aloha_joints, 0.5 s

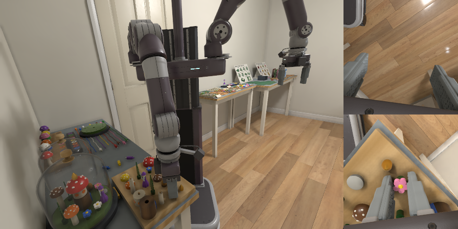R joints -19 87 7 60 1 26 100, 499 -33 817, 0 0 -100, 99 16 0, 23. L joints 89 26 27 103 0 24 -89, 68 547 1057, 0 0 -100, 0 100 0, 94. Torso joints 882. Base. Camera 879 25 1199, -94 -10 -32, -8 99 -8
[1.550, 0.450, 0.478, 1.803, -0.001, 0.410, -1.550, 1.00, -0.336, 1.514, 0.127, 1.043, 0.010, 0.457, 1.741, 0.24, 0.882, 0.000, 0.000, 0.000]

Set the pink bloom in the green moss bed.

[1.550, 0.450, 0.478, 1.803, 0.000, 0.410, -1.550, 1.00, -0.338, 1.514, 0.127, 1.043, 0.006, 0.461, 1.746, 0.20, 0.882, 0.000, 0.000, 0.000]
